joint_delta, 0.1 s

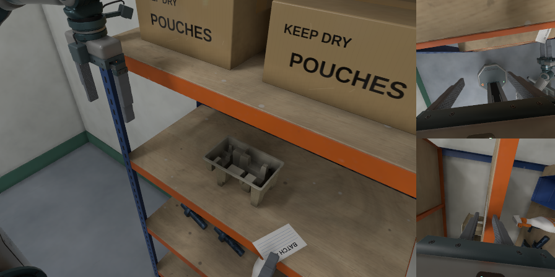R joints -22 14 21 133 50 -27 -115, 520 -372 3, 99 11 0, 0 0 -100, 39. L joints 131 26 -89 106 -49 97 -96, 438 67 347, 0 0 -100, 0 -100 0, 128. Torso joints 719. Camera 141 -473 721, 59 48 -64, 63 -78 0

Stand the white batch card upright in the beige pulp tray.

R499501500499501502500461
